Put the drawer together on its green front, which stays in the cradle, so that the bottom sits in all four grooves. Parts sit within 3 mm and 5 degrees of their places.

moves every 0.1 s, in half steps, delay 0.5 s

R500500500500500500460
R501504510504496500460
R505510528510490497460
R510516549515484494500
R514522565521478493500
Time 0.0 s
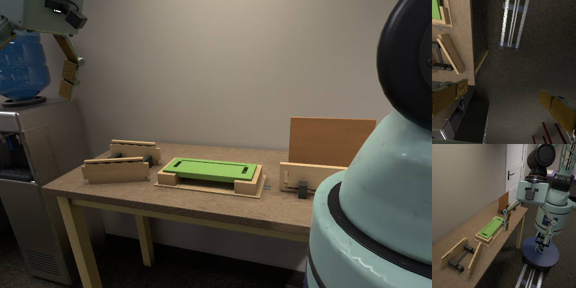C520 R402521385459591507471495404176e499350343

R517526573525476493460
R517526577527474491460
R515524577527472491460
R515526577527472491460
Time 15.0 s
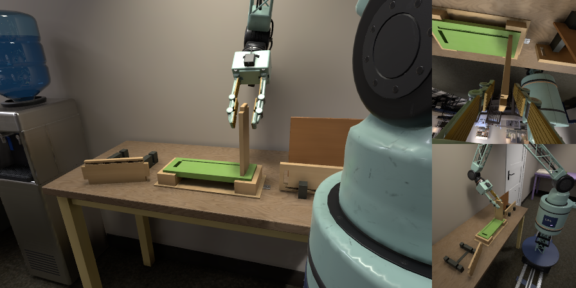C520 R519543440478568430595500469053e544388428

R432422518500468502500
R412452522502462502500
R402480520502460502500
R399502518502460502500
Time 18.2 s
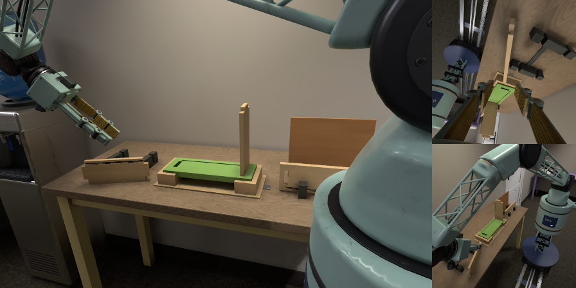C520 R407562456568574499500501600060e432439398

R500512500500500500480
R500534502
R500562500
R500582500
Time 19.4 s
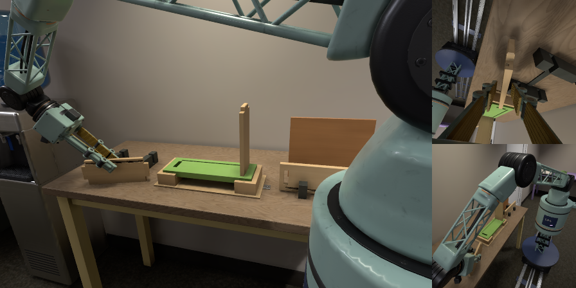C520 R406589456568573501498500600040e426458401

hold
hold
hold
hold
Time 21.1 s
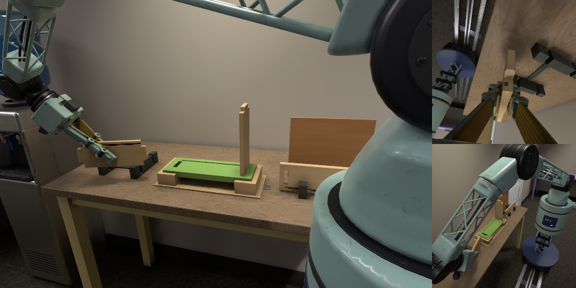C520 R406579456566575501498500600012e429447399

R539470503481484528500
R542466501477482531500
R542466501477482531500
R543466503477482529500
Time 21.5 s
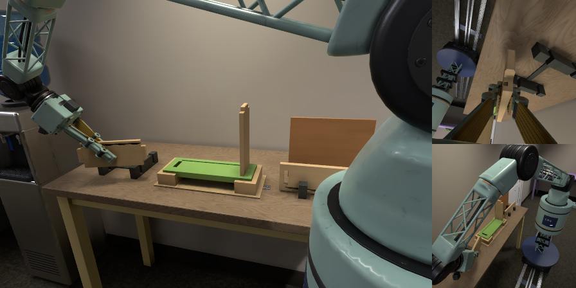C520 R407578456566575501495502600012e431443399

R543466503477482527500
R543466503477482527500
R543466503477480529500
R545466503477480529500
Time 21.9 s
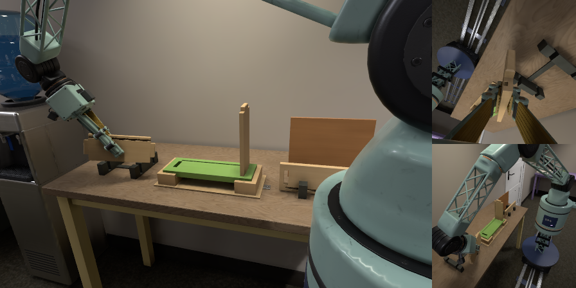C520 R415573457550586499481512597012e445421401

R545466503477480529500
R545466503477482527500
R545466503477482527500
R545470503477480527500
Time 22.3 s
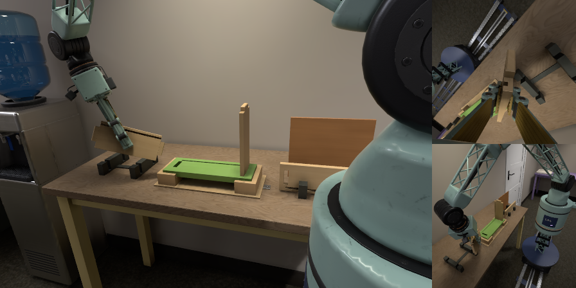C520 R424566457533594491464521591012e461405404

R546470501475480527500
R546472501475480525500
R544476501475480525500
R542478501477480527500
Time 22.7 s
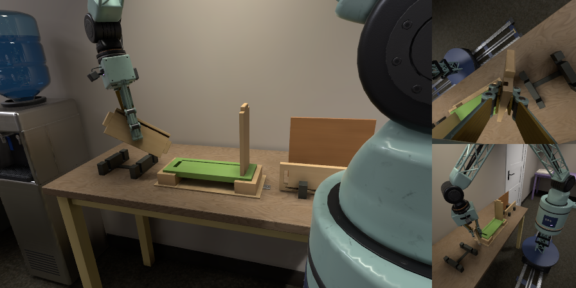C520 R433560458515597481447524581012e477396408

R540480501477480529500
R538482501477480529500
R537484504477480529500
R537488504477480529500
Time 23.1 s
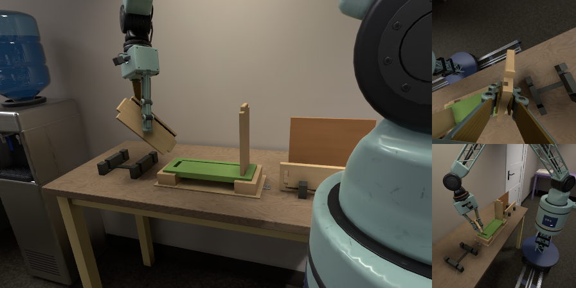C520 R441554458502595469433524570012e487393413

R538490501477480529500
R538492501477480529500
R536494502479480527500
R530512500481484522500
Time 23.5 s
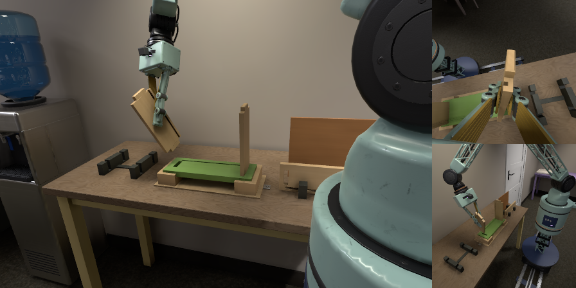C520 R451550458488587453418518554012e500395423

R524534499484488518500
R514548500491492511500
R506546499
R500528498
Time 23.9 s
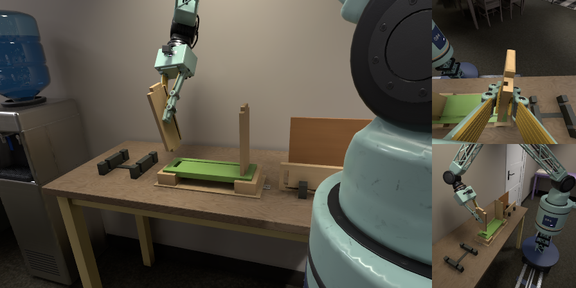C520 R457548458480577440409508541012e506401430

R500510500502500498500
hold
hold
R500510502
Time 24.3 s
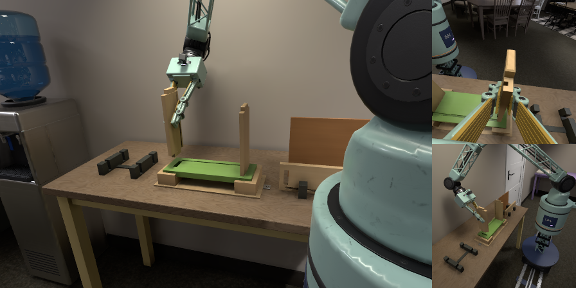C520 R463554459476566429405499532012e510414441

R500522502
R500528502
R500526500
R500522500
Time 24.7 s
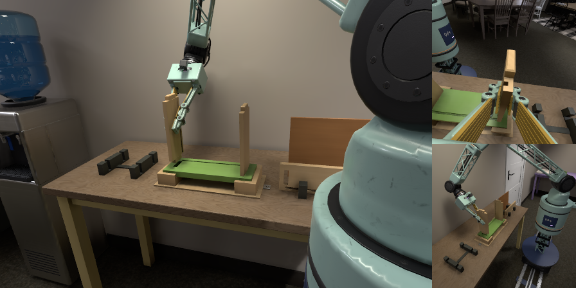C520 R462557459476567430405500532012e509414441

R500520500
R500512500
R500504500502500500500
hold
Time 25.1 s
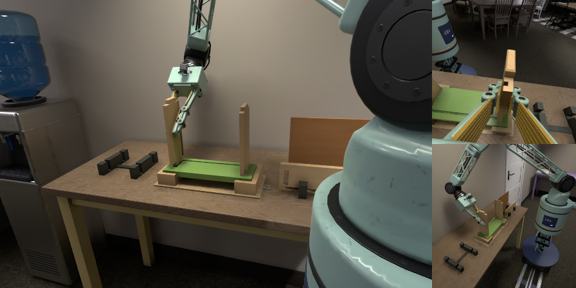C520 R462561459476566429405500531012e508418443

hold
R500504502502500500512
hold
hold
